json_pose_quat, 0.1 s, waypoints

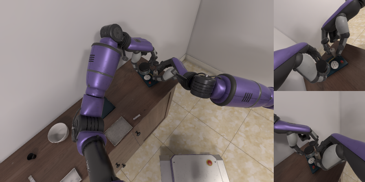R 771 287 75, 25 70 -67, 94 -34 0, 22, tips 26 56 217, 42 104 219, 11 106 219, -18 75 98, -39 73 89. L 859 363 70, 0 0 -100, -48 88 0, 80, tips 26 -28 218, 42 -134 219, 12 -134 219, -17 -71 106, -38 -70 98. Camera 251 346 747, 51 9 -85, -1 -99 -11
{"right": {"position": [0.771, 0.287, 0.075], "rotation": [0.235, -0.747, -0.525, -0.333], "gripper": 0.022, "thumb": [0.026, 0.056, 0.217], "index": [0.042, 0.104, 0.219], "middle": [0.011, 0.106, 0.219], "ring": [-0.018, 0.075, 0.098], "little": [-0.039, 0.073, 0.089]}, "left": {"position": [0.859, 0.363, 0.070], "rotation": [0.000, 0.247, -0.969, -0.001], "gripper": 0.080, "thumb": [0.026, -0.028, 0.218], "index": [0.042, -0.134, 0.219], "middle": [0.012, -0.134, 0.219], "ring": [-0.017, -0.071, 0.106], "little": [-0.038, -0.070, 0.098]}}

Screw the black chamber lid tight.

{"right": {"position": [0.772, 0.287, 0.075], "rotation": [0.235, -0.748, -0.524, -0.334], "gripper": 0.008, "thumb": [0.027, 0.068, 0.214], "index": [0.041, 0.100, 0.218], "middle": [0.011, 0.098, 0.216], "ring": [-0.018, 0.076, 0.098], "little": [-0.038, 0.072, 0.089]}, "left": {"rotation": [0.000, 0.516, -0.856, -0.002], "thumb": [0.026, -0.029, 0.218], "ring": [-0.017, -0.071, 0.115], "little": [-0.037, -0.070, 0.103]}}
